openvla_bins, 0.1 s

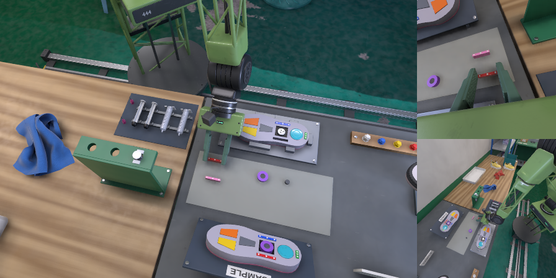R 15 61 752, -16 95 26, -97 -20 15, 39. Base. Camera 723, -5 -43 -90

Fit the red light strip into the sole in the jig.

133 124 123 128 128 128 71 128 128 128
